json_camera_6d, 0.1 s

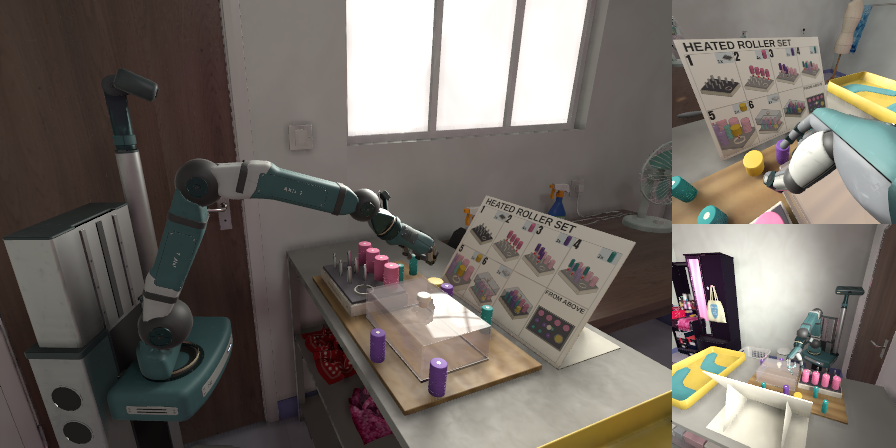R 220 90 965, 25 58 78, 86 23 -45, 26, tips 15 18 124, 15 75 126, 6 43 74. Base. Camera 550, -2 -95 -32
{"arm": {"position": [0.220, 0.090, 0.965], "rotation": [0.437, -0.784, 0.440, 0.863, 0.228, -0.451], "gripper": 0.026, "thumb": [0.015, 0.018, 0.124], "index": [0.015, 0.075, 0.126], "middle": [0.006, 0.043, 0.074]}, "base": [0.000, 0.000, 0.000]}

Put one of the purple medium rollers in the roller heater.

{"arm": {"position": [0.264, 0.116, 0.959], "rotation": [0.485, -0.737, 0.471, 0.852, 0.275, -0.446], "gripper": 0.026, "thumb": [0.015, 0.018, 0.124], "index": [0.015, 0.074, 0.126], "middle": [0.006, 0.044, 0.073]}, "base": [0.000, 0.000, 0.000]}
